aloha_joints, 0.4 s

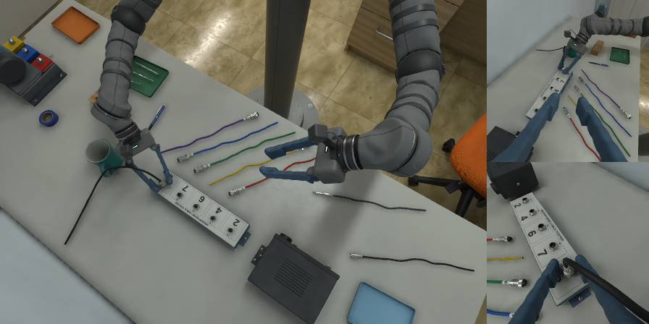R joints 36 42 -30 83 90 -69 -10, 685 -283 63, 53 47 -71, 66 -75 0, 27. L joints 65 19 -34 70 -124 108 86, 652 30 292, 2 -80 -60, -99 8 -14, 30. Camera 869 40 897, -32 -11 -94, -18 98 -5
[1.139, 0.326, -0.588, 1.223, -2.159, 1.884, 1.497, 0.25, 0.631, 0.730, -0.523, 1.449, 1.563, -1.207, -0.168, 0.22]

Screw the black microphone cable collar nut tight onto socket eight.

[1.138, 0.328, -0.587, 1.224, -2.159, 1.885, 1.497, 0.25, 0.617, 0.735, -0.527, 1.487, 1.488, -1.178, -0.070, 0.10]
